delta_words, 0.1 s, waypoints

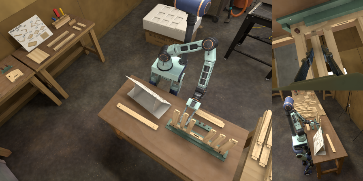R 246 1196 477, -52 42 -74, 82 0 -58, 33. Base. Camera 1353, -9 83 55, 99 11 0

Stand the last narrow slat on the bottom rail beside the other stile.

R left 3 down 2 near 3 cw 1 close 33 B500500500
